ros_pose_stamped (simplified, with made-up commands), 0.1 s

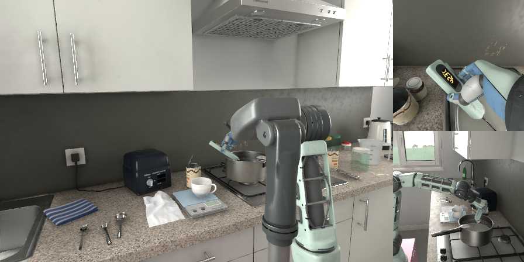R 890 -132 179, 24 45 -86, 88 -47 0, 31, tips 14 17 104, 17 60 105, 3 59 105, -11 58 103, -23 56 92. Camera -149 465 468, 90 -40 -16, -40 -91 -3
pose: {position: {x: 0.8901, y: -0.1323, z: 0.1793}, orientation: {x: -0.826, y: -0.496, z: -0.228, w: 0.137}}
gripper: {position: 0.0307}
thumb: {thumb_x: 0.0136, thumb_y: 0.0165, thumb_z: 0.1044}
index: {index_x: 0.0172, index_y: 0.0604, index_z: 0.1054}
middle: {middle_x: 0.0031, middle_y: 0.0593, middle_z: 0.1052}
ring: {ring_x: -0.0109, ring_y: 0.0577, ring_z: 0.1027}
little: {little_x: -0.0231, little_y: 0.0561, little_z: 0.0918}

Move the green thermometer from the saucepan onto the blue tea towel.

pose: {position: {x: 0.8971, y: -0.1108, z: 0.2127}, orientation: {x: -0.811, y: -0.517, z: -0.233, w: 0.144}}
gripper: {position: 0.0159}
thumb: {thumb_x: 0.0156, thumb_y: 0.0457, thumb_z: 0.0950}
index: {index_x: 0.0166, index_y: 0.0433, index_z: 0.1004}
middle: {middle_x: 0.0033, middle_y: 0.0501, middle_z: 0.1019}
ring: {ring_x: -0.0099, ring_y: 0.0522, ring_z: 0.1007}
little: {little_x: -0.0231, little_y: 0.0556, little_z: 0.0918}
